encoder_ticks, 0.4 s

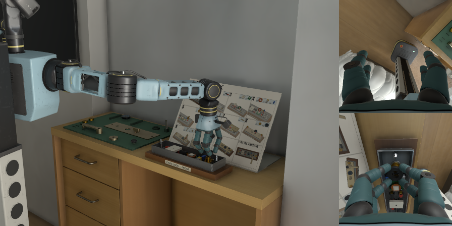R joints 88 112 -94 78 -88 82 -20, 238 -696 80, 3 -1 -100, -97 24 -3, 16, tips 19 -17 130, 19 15 130, -19 15 130, -19 -16 130. L joints 132 86 -99 134 -64 111 -15, 299 300 257, 0 0 -100, 39 -92 0, 112, tips 19 66 131, 19 -66 131, -19 -66 131, -19 66 131. Torso joints 653. Base. Camera -1067 -1218 613, 85 44 -27, 46 -89 0
3049,3320,979,2936,1051,2986,1820,16,19,-17,130,19,15,130,-19,15,130,-19,-16,130,3551,3029,920,3575,1318,3310,1882,112,19,66,131,19,-66,131,-19,-66,131,-19,66,131,653,0,0,2048

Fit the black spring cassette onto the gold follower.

3047,3323,972,2941,1049,2974,1822,15,19,-17,130,19,15,129,-19,14,130,-19,-15,130,3551,3029,920,3575,1318,3310,1882,112,19,66,131,19,-66,131,-19,-66,131,-19,66,131,653,0,0,2048
